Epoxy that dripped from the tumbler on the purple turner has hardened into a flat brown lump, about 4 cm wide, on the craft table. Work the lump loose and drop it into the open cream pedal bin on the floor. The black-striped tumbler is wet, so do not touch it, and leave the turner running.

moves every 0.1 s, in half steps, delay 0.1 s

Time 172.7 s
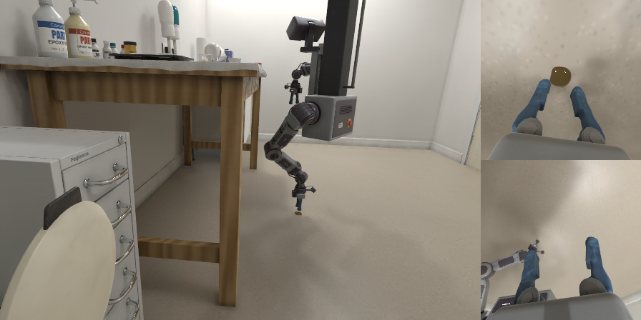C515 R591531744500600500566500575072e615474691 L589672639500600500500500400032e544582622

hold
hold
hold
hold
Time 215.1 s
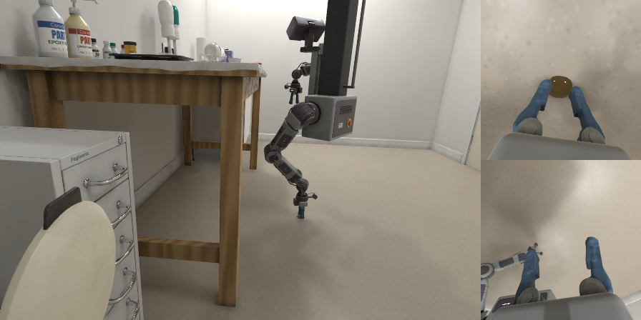C515 R591531744500600500566500575072e615474691 L591679628505600500507500400028e543585616

hold
hold
hold
hold
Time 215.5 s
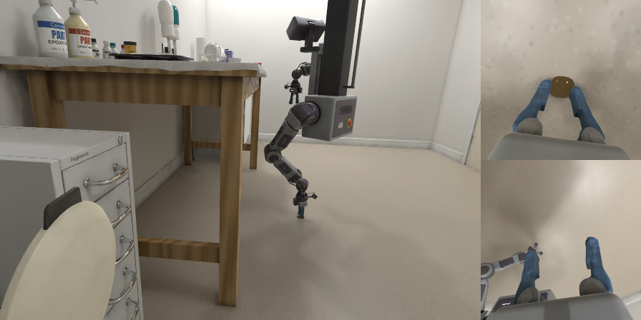C515 R591531744500600500566500575072e615474691 L591679628505600500507500400028e543585617

hold
hold
hold
hold
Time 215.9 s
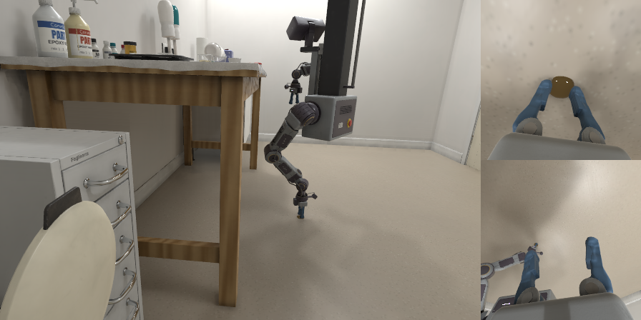C515 R591531744500600500566500575072e615474691 L591679628505600500507500400028e543585617

hold
hold
hold
hold
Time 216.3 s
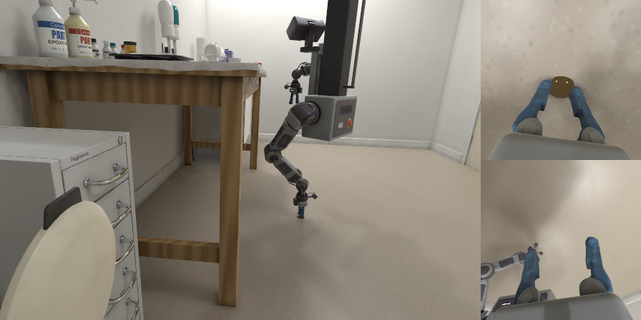C515 R591531744500600500566500575072e615474691 L591679628505600500507500400028e543585617

hold
hold
hold
hold
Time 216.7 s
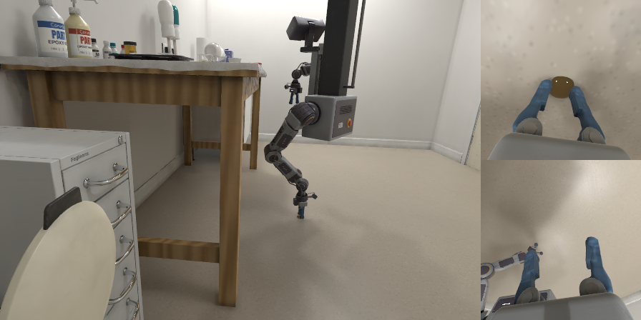C515 R591531744500600500566500575072e615474691 L591679628505600500507500400028e543585617

hold
hold
hold
L500502500501500498528
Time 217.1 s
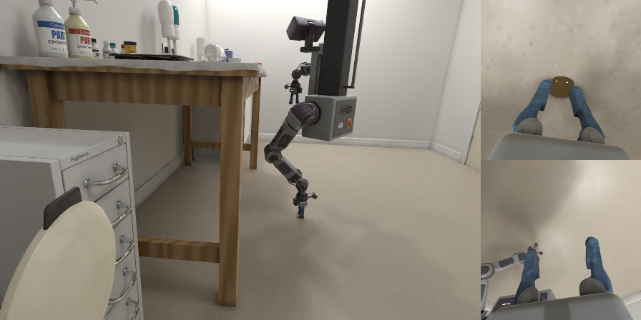C515 R591531744500600500566500575072e615474691 L591679628505600500507500400028e543585617

hold
hold
hold
hold
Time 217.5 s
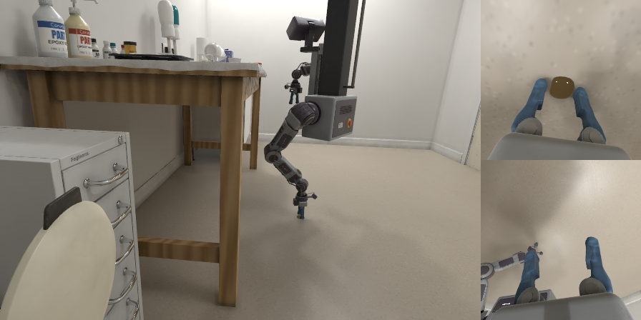C515 R591531744500600500566500575072e615474691 L591680628505600501507500400046e543585616

hold
hold
hold
hold
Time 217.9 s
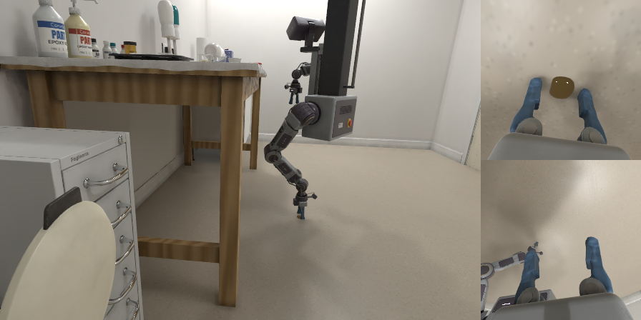C515 R591531744500600500566500575072e615474691 L591680628505600501507500400056e543585616

hold
hold
hold
hold
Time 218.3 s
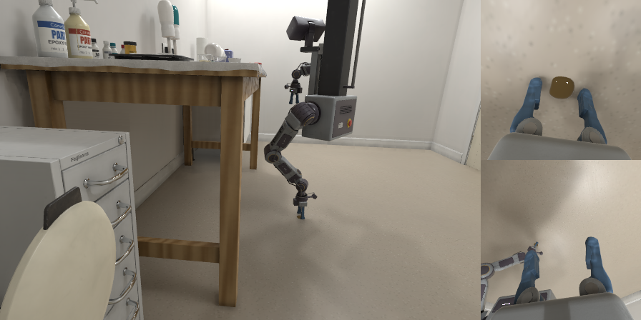C515 R591531744500600500566500575072e615474691 L591680628505600501507500400056e543585616

hold
hold
hold
hold
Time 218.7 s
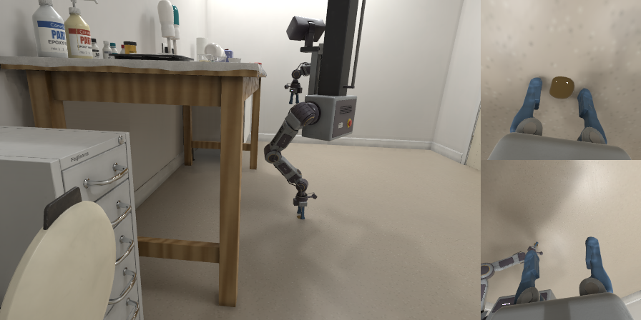C515 R591531744500600500566500575072e615474691 L591680628505600501507500400056e543585616

hold
hold
hold
hold
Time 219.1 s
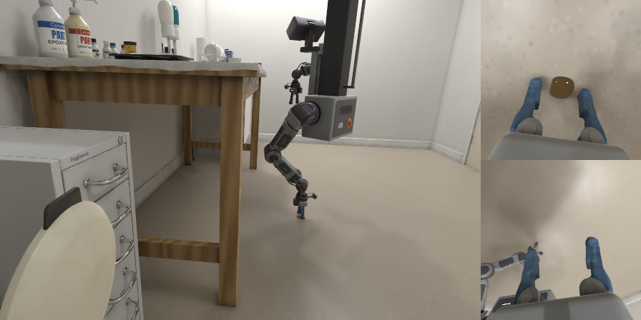C515 R591531744500600500566500575072e615474691 L591680628505600501507500400056e543585616

hold
hold
L498500499499500502486
L499504497498500504500
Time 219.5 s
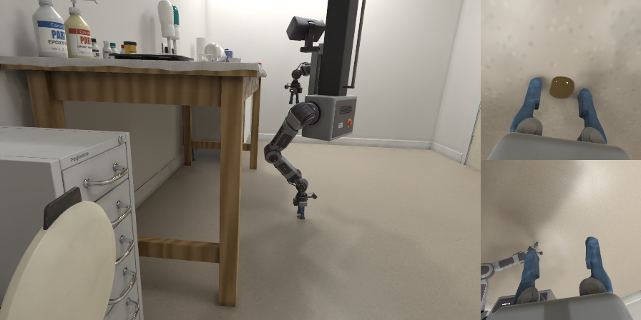C515 R591531744500600500566500575072e615474691 L591680628505600501507500400056e543585616

L498508495497500505500
L499510493499500506500
L498508495499500506500
L498508495499500506500
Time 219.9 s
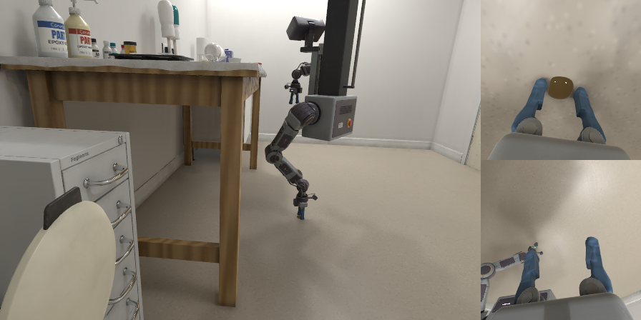C515 R591531744500600500566500575072e615474691 L591680628502600500507500400042e544585616

hold
L498508495
hold
hold
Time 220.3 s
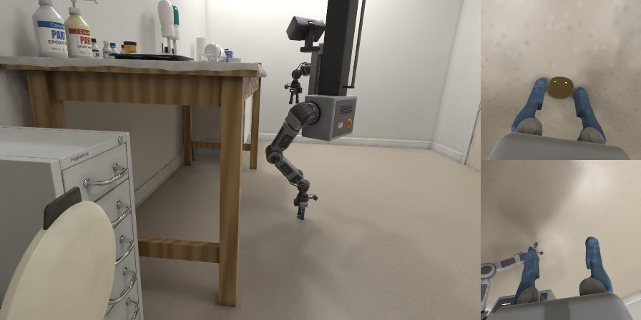C515 R591531745500600500566500575072e615474691 L591681628500600500507500400042e545586617

hold
L498508495499500502490
L498508495499500502490
L498508495498500499490
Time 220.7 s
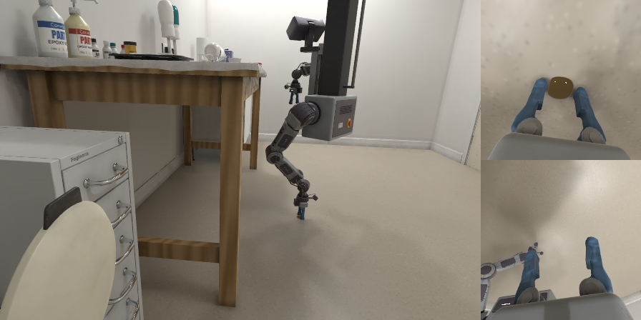C515 R591531745500600500566500575072e615474691 L591681628500600500507500400042e545586617

L498508495498500499500
L499508493498500499491
hold
L499508493499500502491
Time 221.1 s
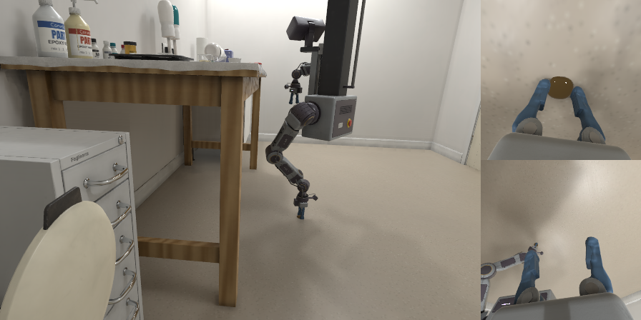C515 R591531745500600500566500575072e615474691 L591680628500600500507500400033e545586617

hold
hold
L499508493498500499504
hold
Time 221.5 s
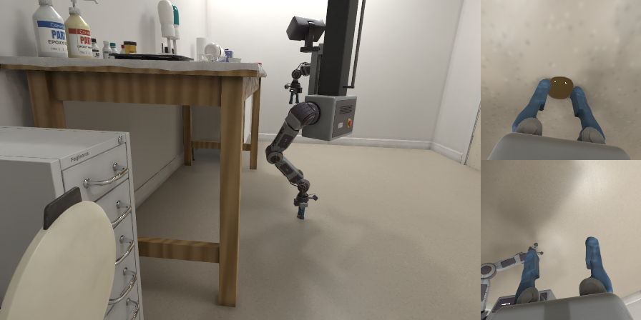C515 R591531745500600500566500575072e615474691 L591680628500600500507500400032e546586617

hold
hold
hold
hold
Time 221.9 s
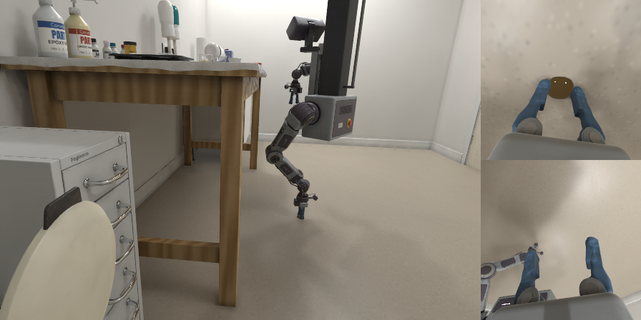C515 R591531745500600500566500575072e615474691 L591680628500600500507500400032e545586617

hold
L499508493506500501500
L499506493513500501500
L500502491523500502500
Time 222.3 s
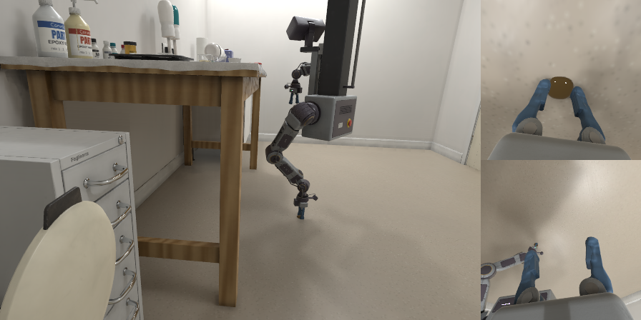C515 R591531745500600500566500575072e615474691 L591680628500600501507501400032e545586616

L500500491531500504500
L500500491536500503500
L500500491539500502490
L500500491539500502500
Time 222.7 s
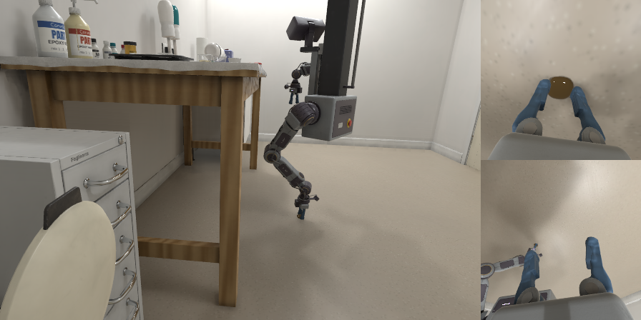C515 R591531745500600500566500575072e615474691 L591679627499598520507520402032e543585616

L501500489540500503500
L501500489540500503500
L500502491539500502500
L500502491539500502500
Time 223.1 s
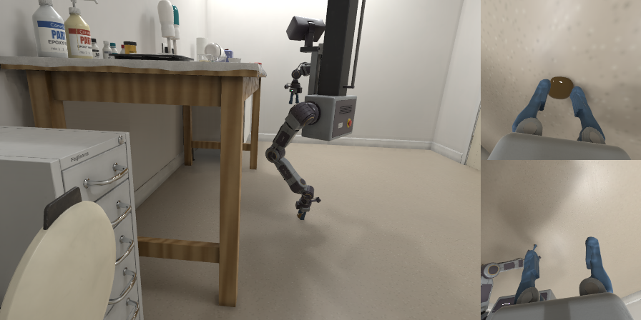C515 R591531745500600500566500575072e615474691 L591678626497590542506543410032e548585620

L500502491538500504500
L498502490538500504500
L498504490538500504500
L499504488538500504500
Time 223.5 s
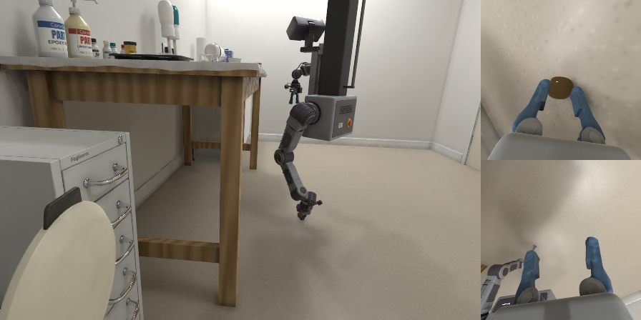C515 R591531745500600500566500575072e615474691 L591677626496578562506562422032e559589620

L499504488538500504500
L498506490532500502500
L500506491523500502500
L499508493513500501500
